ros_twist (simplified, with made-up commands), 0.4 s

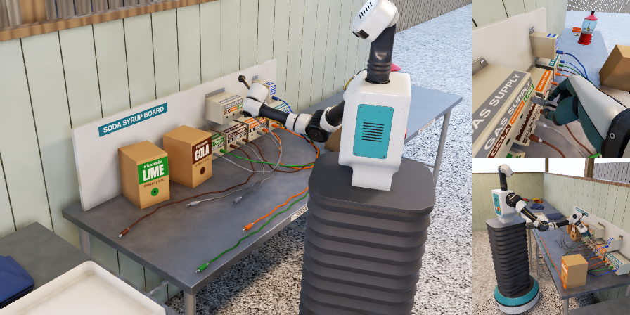R 517 -645 202, 53 -23 -82, -41 -91 0, 9, tips 15 30 124, 15 65 125, 7 43 74, -10 41 66, -21 39 59. Base. Camera -4 1452 1053, 24 -86 -44, -96 -27 1

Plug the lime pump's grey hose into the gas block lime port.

twist: {linear: {x: -0.001, y: -0.001, z: 0.000}, angular: {x: 0.00, y: 0.00, z: 0.00}}
gripper: {position: 0.003}
thumb: {thumb_x: 0.000, thumb_y: 0.010, thumb_z: 0.000}
index: {index_x: 0.000, index_y: -0.008, index_z: 0.000}
middle: {middle_x: 0.000, middle_y: 0.000, middle_z: 0.000}
ring: {ring_x: 0.000, ring_y: 0.000, ring_z: 0.000}
little: {little_x: 0.000, little_y: 0.000, little_z: 0.000}
cmd_vel: {linear: {x: 0.000, y: 0.000}, angular: {z: 0.000}}
